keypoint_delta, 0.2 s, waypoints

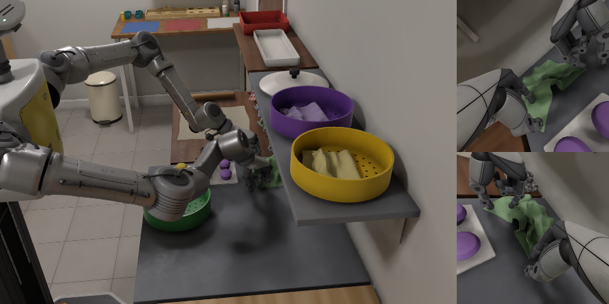R 66 901 1200, -6 100 -4, 82 8 57, 7, tips 16 35 134, 16 68 136, 7 47 81, -11 43 71. L 58 897 1351, 21 98 -2, -97 21 12, 19, tips 15 -26 134, 16 -76 135, 7 -47 81, -11 -44 71. Base. Camera 919, -1 54 84, 100 3 0

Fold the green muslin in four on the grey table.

R496505481502499500495499495t500500500i500499500m500500500r500500500 L497502500493502500505500499t499505501i500500500m500500499r500500499 B500500500
